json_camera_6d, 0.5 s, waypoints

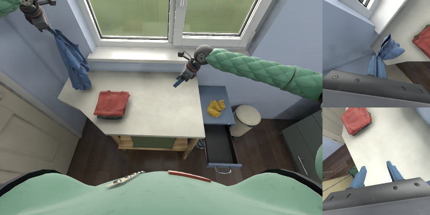R 91 -147 793, -50 45 74, 32 -70 64, 58. L -553 -391 705, -15 10 98, 39 92 -4, 2. Base. Head 0 57. Camera 1633, 0 -53 -85
{"right": {"position": [0.091, -0.147, 0.793], "rotation": [-0.803, -0.561, -0.202, 0.325, -0.695, 0.641], "gripper": 0.058}, "left": {"position": [-0.553, -0.391, 0.705], "rotation": [0.910, -0.374, 0.178, 0.386, 0.922, -0.036], "gripper": 0.002}, "base": [0.000, 0.000, 0.000], "head": [-0.002, 1.001]}

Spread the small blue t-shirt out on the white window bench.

{"right": {"position": [0.091, -0.147, 0.793], "rotation": [-0.803, -0.561, -0.202, 0.325, -0.696, 0.641], "gripper": 0.058}, "left": {"position": [-0.538, -0.430, 0.620], "rotation": [0.912, -0.376, 0.165, 0.367, 0.927, 0.079], "gripper": 0.001}, "base": [0.000, 0.000, 0.000], "head": [0.000, 1.000]}
